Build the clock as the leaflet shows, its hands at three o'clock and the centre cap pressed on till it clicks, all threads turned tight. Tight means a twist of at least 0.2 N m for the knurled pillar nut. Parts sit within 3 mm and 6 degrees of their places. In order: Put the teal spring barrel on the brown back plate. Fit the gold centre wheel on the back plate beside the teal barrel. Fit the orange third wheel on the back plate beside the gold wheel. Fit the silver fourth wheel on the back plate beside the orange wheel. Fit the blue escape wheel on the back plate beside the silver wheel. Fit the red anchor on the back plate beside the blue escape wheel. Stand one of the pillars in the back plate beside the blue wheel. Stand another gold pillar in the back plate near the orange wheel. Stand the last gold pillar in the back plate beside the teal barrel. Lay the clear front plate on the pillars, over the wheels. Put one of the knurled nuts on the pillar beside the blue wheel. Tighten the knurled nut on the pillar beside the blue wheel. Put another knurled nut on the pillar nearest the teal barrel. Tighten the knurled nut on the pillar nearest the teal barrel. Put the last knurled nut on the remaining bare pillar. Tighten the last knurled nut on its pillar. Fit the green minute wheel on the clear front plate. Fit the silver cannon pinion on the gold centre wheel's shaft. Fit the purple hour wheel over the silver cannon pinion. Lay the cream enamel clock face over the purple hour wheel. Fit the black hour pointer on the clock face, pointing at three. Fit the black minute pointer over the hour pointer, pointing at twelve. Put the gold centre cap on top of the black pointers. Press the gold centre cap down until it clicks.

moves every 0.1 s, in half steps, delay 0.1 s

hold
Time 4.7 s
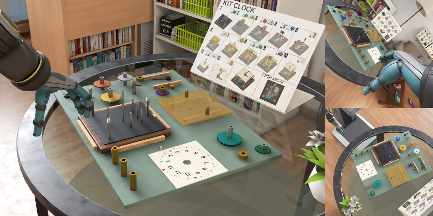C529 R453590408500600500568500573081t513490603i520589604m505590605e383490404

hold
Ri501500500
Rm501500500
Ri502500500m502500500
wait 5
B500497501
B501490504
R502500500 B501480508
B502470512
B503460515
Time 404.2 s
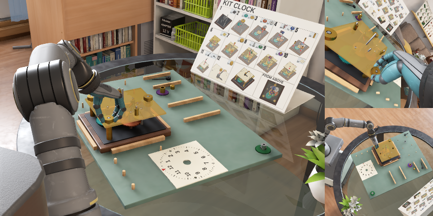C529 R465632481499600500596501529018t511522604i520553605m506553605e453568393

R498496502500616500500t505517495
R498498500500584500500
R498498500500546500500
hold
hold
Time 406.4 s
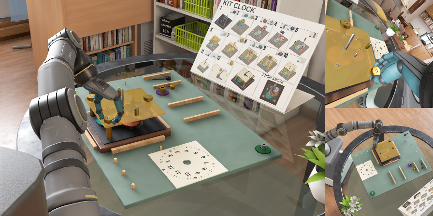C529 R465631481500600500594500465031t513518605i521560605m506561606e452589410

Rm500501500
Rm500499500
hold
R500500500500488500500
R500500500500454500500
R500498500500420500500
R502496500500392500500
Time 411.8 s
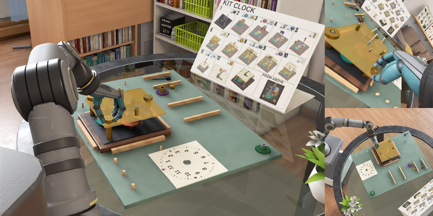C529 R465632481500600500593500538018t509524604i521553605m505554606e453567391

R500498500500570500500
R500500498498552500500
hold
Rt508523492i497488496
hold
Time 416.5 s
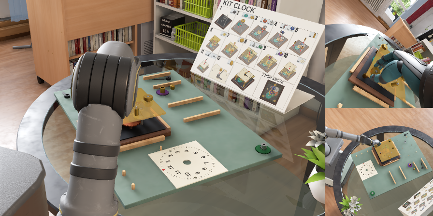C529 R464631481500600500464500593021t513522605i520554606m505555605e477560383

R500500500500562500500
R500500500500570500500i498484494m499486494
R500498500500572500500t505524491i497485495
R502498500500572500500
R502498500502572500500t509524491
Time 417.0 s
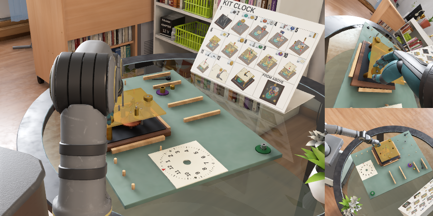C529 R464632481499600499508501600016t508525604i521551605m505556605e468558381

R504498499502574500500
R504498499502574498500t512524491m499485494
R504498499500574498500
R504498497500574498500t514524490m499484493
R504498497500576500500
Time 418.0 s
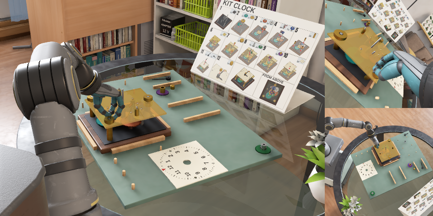C529 R464631482500600501587500549000t521541599i519545604m507555605e454566391

Rt495509496i498490496
Rm499484493
hold
Rt495506497i499491496m500486494
Rt493494502i500501499m499494497
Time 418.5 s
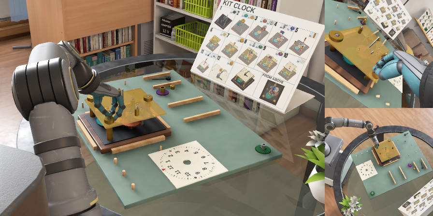C529 R464631482500600501589499546000t521541599i519546605m506555606e454566391

Rt492481505i501512501m499504499
Rt491476505i501515501m499507499
Rt489472506i501516501m500507500
Rt487471504i500508500
Rt490482501i500502500
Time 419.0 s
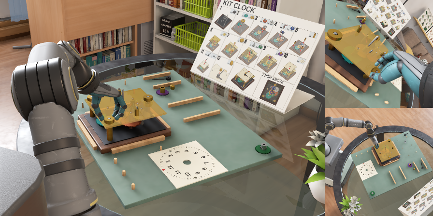C529 R464631481500600501589500546034t513516605i520563605m505562605e454566390

Rt498498500
Rt502505500
Rt503507500m500499500
Rt502505500
hold
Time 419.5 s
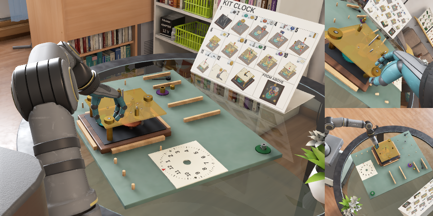C529 R464631481500600500589500546035t512515605i520562605m506562605e454566390

hold
R502500502
R502500502500478500500
R502500502500436500500
R502498500500398500500
R502498498500376500500
R502496498502392500500
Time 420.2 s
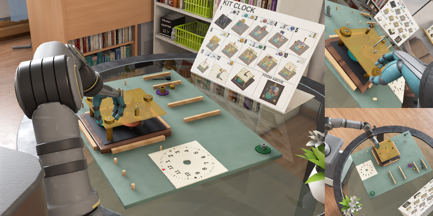C529 R464632481500600500572500569033t512516605i520562605m506562605e457562386

R502496500502432500500
hold
hold
hold
hold
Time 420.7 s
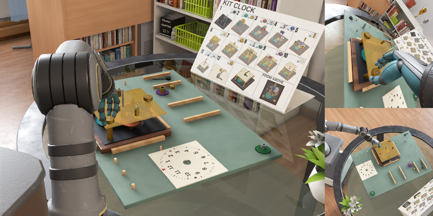C529 R464631481500600500532500595033t512516605i520562605m506562605e465559381

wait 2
R502490500t501498500i500502500m500503500
R502482500
R502476500i500502500
R502478500
Rt500499500
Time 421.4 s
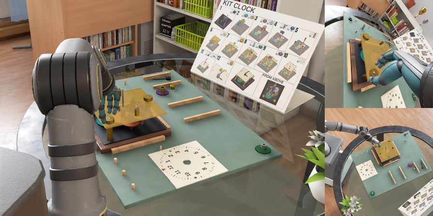C529 R464628481500600500532500595037t513515605i520564605m506565605e465558380

R502492500
hold
R500498500
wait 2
R504506497
R508514497
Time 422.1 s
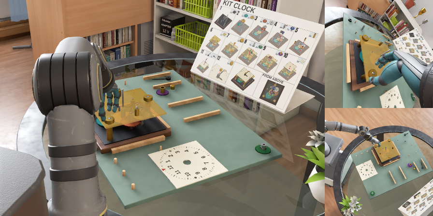C529 R464627481500600500532500595038t513514605i520564605m506565605e465558380

R508522497
R506524499
R502516500
hold
hold
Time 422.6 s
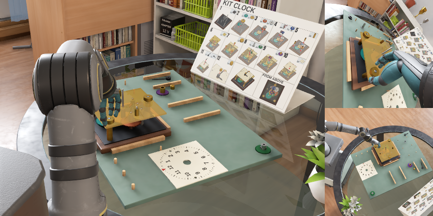C529 R465631480500600500532500595038t513514605i520564605m506565605e465558381

hold
R500500500t500503500i500497500m500497500
Rt500506500i500495500m500495500
Ri500495500m500495500
Rt500505500i500494500m500495500
Rt500505500i500494500m500495500
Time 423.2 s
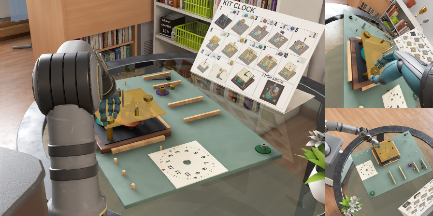C529 R465632480500600500532500595027t513519605i520559605m506559605e465558381

Rt500505500i500494500m500495500
Rt500505500i500494500m500495500
R500500500500502500500t500500499i500499500m500497500
R500500500500522500500t500510497i499495498m500496498
R500500500500546500500t502520493i498490496m499491496
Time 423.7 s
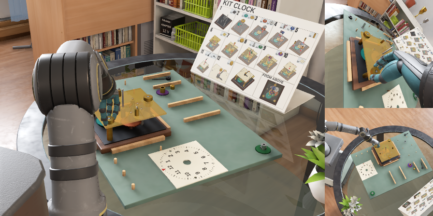C529 R465632480500600500535500594021t513522605i520555606m506555606e464558381

R502500500500564500500t503527490i498486495m499488494
R502498500500570500500
R504498499500572500500m499487494
R502498500502572500500
R502498500502572500500t507525491
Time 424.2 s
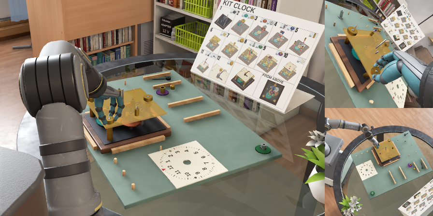C529 R465632480500600500571501571017t509524604i521552605m505555605e459561385

R502498500500572500500t509525491
R502498500500572500500
R502498498498572500500t513524490m500486494
R502498498500572500500t515524491i496489496
R500500500500572500500t516524490i496488495m500489495
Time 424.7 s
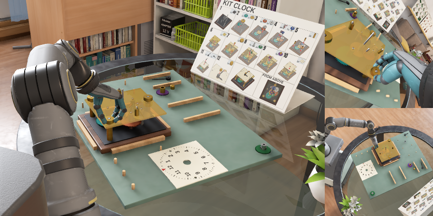C529 R465632480500600500597500526015t504526603i522552605m505554604e452568393

R498498502500572500500
R498498502500570500500t519524491i496486495
R499498506500550500500
Rt520522491i497485494m499492497
Rt510522491i498486495m499491497
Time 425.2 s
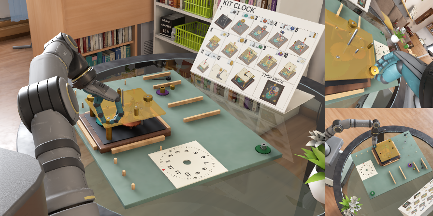C529 R465632479501600500598499479009t505530602i520553605m505548602e450582405

hold
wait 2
Rt512516494i497487496m500496498
Rt511505499i498495498m501502500
Rt508492503i499504500m501510503
Rt508487503i500506500m501512503
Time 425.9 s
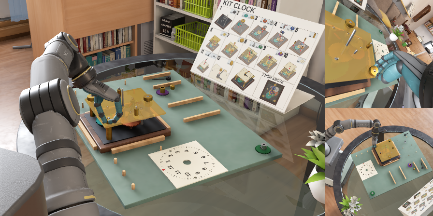C529 R465632479501600500597499477006t502532601i520553605m504547603e450582406

Rt510487503i500506500m501512502
R503500504500498502500t512490502m500506501
Rt510494501m500502500
Rt503499500
R502488500t498502500i500499500
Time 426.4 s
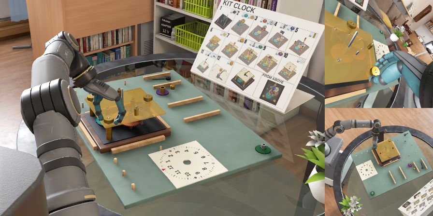C529 R465632480500600500598500478032t516516605i520560605m505560605e450583406

R506466499m500499500
R530456499500496500500
R569462499500492500500t499501500
R607482496500488500500
R627498495500486500500
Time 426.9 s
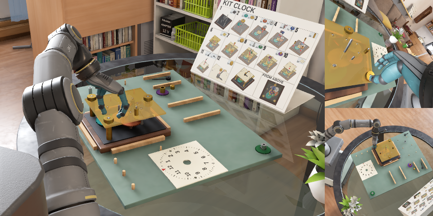C529 R471626480500600500598500481028t513518605i520559605m505559605e454579404

R633508494500484500500
R635512496500484500500
R635514496500484500500
R635514496500484500500
R635516496502484500500
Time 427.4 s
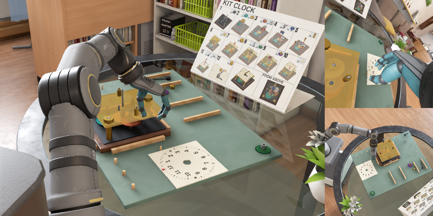C529 R496627480500600500600500491028t513518605i520559605m505559605e461574402

R635516496502484500500
R635514496502484500500
R635514496500484500500
R635514496500484500500
R633516496502486498500
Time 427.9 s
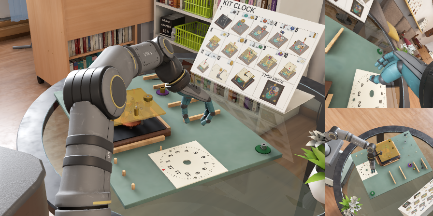C529 R527631479500600500600501504028t513518605i520559605m505559605e474574403

R633516496502486498500
R635516496502484498500
R633516496502484500500
R631514494502484500500
R611518496502488500500
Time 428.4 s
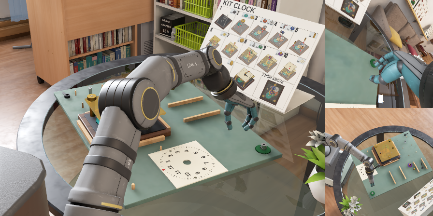C529 R552634479500600500599500514028t513518605i520559605m505559605e486580405

R583524496500490500500
R546524498
R522516500
hold
hold
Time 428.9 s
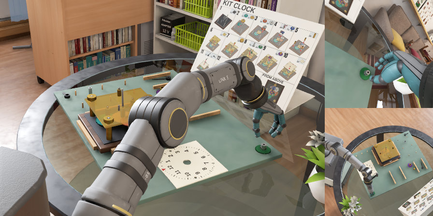C529 R569639478500600500598500520028t513518605i520559605m505559605e497589407

hold
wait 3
R500514502
R501528504
R501540504
R500540502
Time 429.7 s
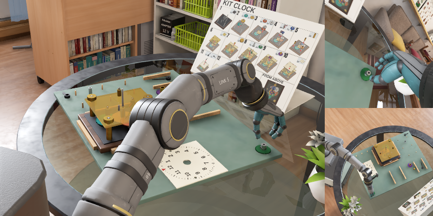C529 R569642478500600500598500520028t513518605i520559605m505559605e498590407

R500534502502500500500
R500530500
hold
R502510500
hold
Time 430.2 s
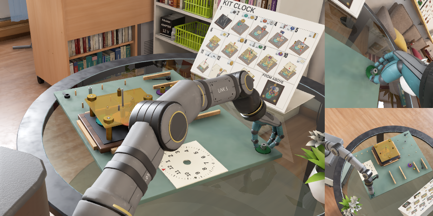C529 R569648479500600500598500520028t513518605i520559605m505559605e497591408

hold
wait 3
Rt500506500i500495500m500495500
hold
Rt500506500i500495500m500495500
Rt500505500i500495500m500494500
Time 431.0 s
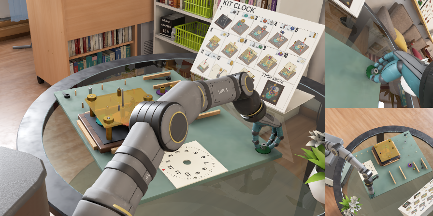C529 R569648479500600500598500520020t513523605i520555605m505555605e497592408

Rt500505500i500495500m500495500
Rt500505500i500495500m500494500
Rt500506500i500495500m500494500
Rt500501500i500495500m500494500
Ri500500499m500494499
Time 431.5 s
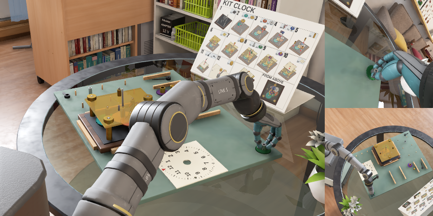C529 R569648479500600500598500520008t513528605i520549606m505548606e497592408

Rt500507498i499498499m500498499
Rt501512497i499497499m500498498
Rt500509498i500497500m500500499
R500496500t500507498i500497499m500498499
R500488500m500497498
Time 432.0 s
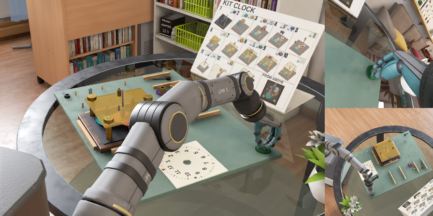C529 R569648479500600500598500520006t513529605i520549606m505547606e497592408

R500480500
R500470500
R500460500i499496499
R500450498
R488444502t500507498
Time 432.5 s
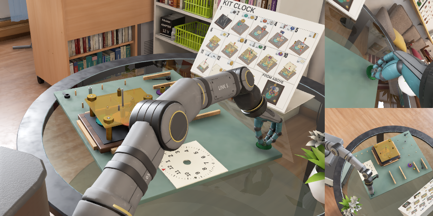C529 R569644479500600500598500520006t513529605i521549606m506547605e497591408

R464444506
R431450513500498500500
R402456518500496500500
R380462522500494500500t501508498
R370466524500492500500
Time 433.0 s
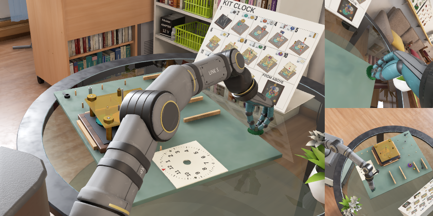C529 R560633481500600501598500521006t513529605i520549606m506547605e492584406

R368470524498492500500t501508497
R368470522498492500500m499496498
R368468524
R366468524500494500500
R366468524500494502500
